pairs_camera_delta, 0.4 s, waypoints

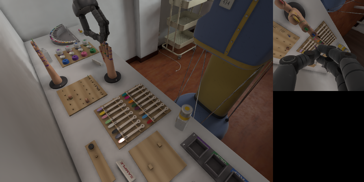R -157 -236 623, 41 83 37, 87 -23 -44, 0, tips 0 -7 175, 15 6 177, -15 4 177. Base. Camera 1365, -5 -66 -75

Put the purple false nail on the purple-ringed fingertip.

position x=+23 y=+6 z=+17 rotation rx=+0.3 ry=+0.6 rz=-0.4 thumb thumb_x=+0 thumb_y=+8 thumb_z=-4 index index_x=+0 index_y=-7 index_z=-3 middle middle_x=+0 middle_y=-5 middle_z=-2 | base forward=+0 left=+0 turn_left=+0.0
